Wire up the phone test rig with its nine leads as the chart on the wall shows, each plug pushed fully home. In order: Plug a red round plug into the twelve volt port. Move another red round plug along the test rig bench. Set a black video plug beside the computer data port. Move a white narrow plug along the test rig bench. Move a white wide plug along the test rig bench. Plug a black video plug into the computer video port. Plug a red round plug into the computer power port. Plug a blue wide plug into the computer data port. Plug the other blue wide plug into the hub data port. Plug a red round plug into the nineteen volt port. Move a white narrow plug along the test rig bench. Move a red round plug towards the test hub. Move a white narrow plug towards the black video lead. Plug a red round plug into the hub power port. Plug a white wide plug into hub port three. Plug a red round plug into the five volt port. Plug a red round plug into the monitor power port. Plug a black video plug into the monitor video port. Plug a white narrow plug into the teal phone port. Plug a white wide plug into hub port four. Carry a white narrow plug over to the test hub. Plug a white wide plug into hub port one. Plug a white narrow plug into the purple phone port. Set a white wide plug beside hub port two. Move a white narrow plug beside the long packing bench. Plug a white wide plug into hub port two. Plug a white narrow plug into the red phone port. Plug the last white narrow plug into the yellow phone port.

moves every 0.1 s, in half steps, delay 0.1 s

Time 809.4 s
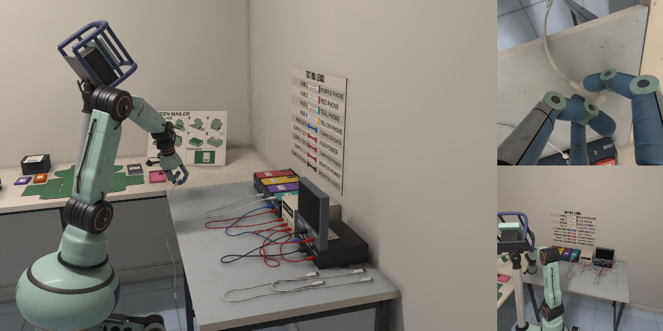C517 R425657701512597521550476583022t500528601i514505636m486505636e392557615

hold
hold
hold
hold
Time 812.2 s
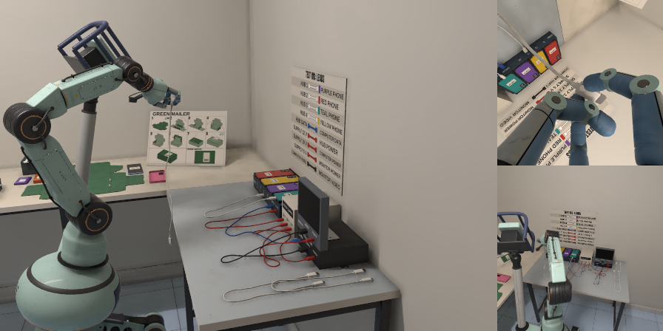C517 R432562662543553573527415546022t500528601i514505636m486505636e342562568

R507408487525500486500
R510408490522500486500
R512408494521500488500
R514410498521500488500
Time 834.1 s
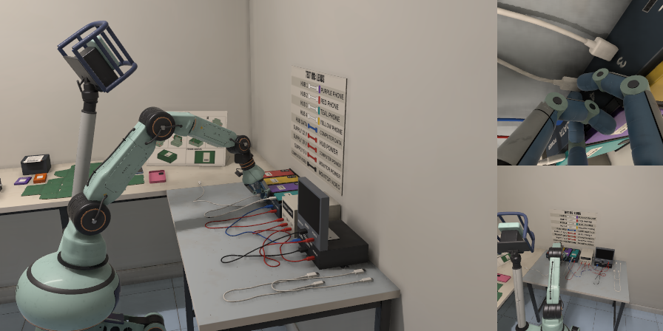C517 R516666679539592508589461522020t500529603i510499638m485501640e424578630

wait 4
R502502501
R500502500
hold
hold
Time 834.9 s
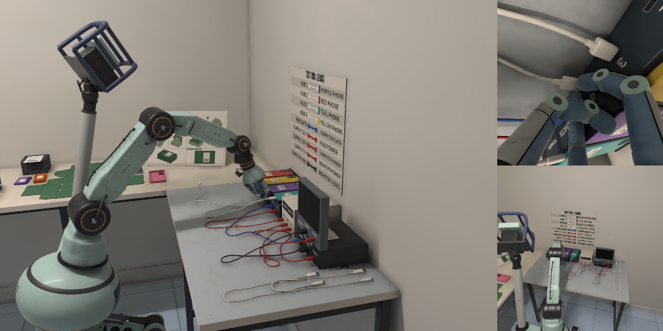C517 R516666679539592508589461522020t500529603i510499638m485502641e424578630

Rt500499498i508505502m495504499
Ri508506500m493506498
Ri507506499
Ri508506499m494507498
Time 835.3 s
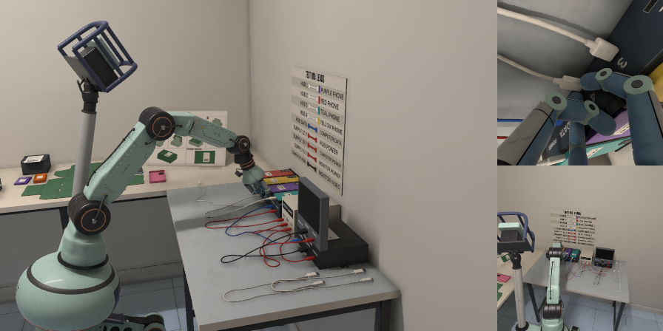C517 R515666679539592508589461522023t500528601i514502638m484503639e424578630

Rt500501501i509508501m492509500
Ri512510504m490511503
Ri514512506m487514506
Ri514513505m488514505
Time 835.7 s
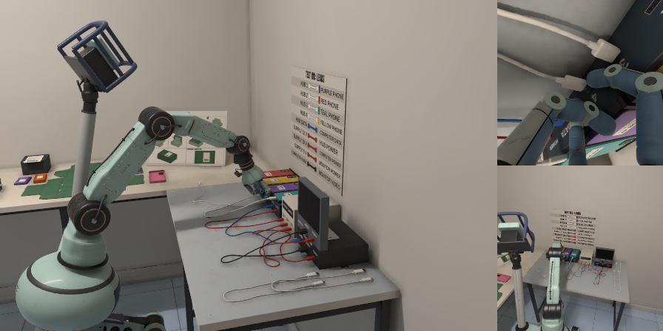C517 R515667679539592508589460522036t500529602i523506637m476508637e423577630

Rt500499499i513515505m491514505
hold
hold
R512498504500500500500
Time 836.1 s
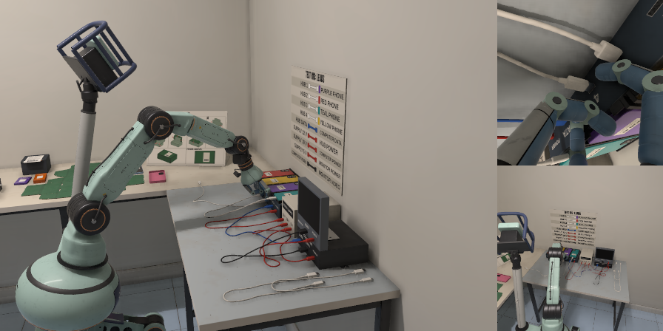C517 R514667678539592508589460522046t500528601i531510641m470512641e423577629

hold
R510500503
R506502499
R497504498501498498500
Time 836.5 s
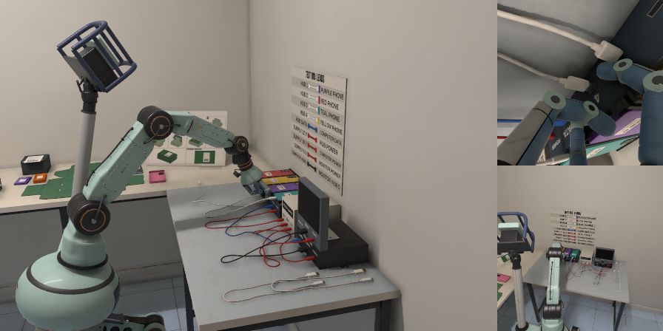C517 R514667678539592508589460522047t500528601i532512642m470513642e423576629

R483508493
R474510489503498500500t500501502i503505501m505493498
R474510489503498500500i499500500m507490498
R479506492i497497500
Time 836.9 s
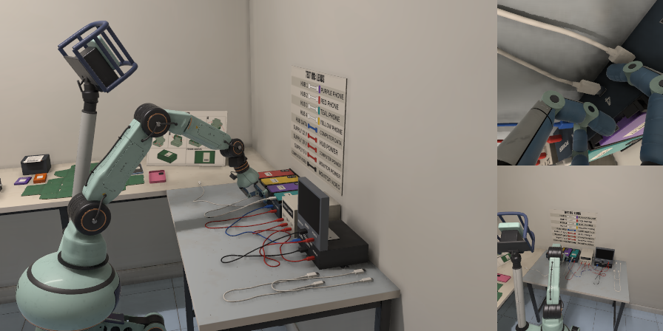C517 R509669676541591510588458522051t500528603i535521643m471513641e420573627

R490504497500500500500i496498499m503497499
Ri497498499
hold
R498500499
R492500497
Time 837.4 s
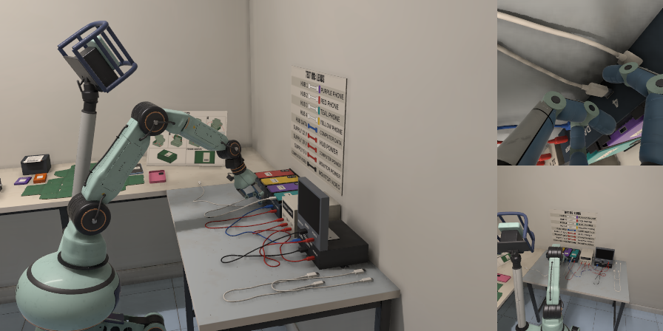C517 R508669676541591510588458523046t500529603i531518642m474510641e419572626

R490502497i499500500
R493502500
R497500500
hold
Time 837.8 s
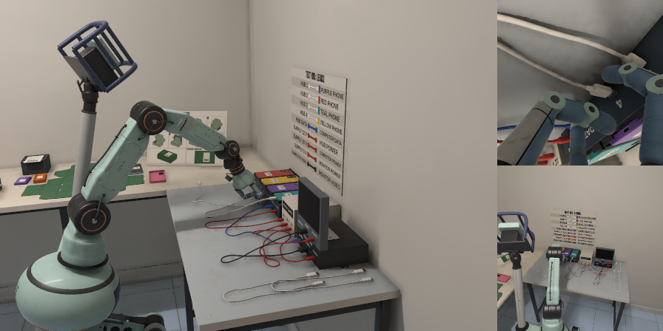C517 R506669676541591510588458522045t500529603i530518642m474510641e418572626

hold
Ri493495503m510499502
hold
Ri493495503m509499502
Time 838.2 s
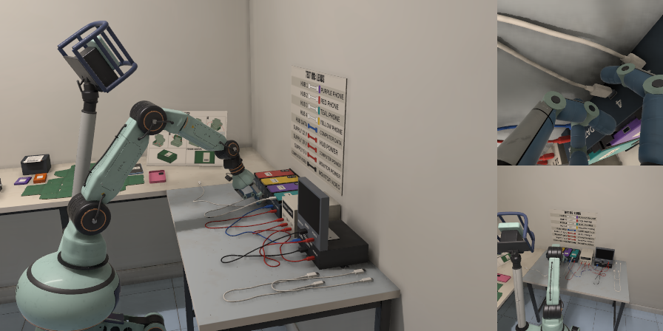C517 R506669676541591510588458523038t500529603i526515644m480510642e418572626

Ri493495502m508497501
Ri492495502m508496501
Ri492496502m508496501
Ri491495500m508496500
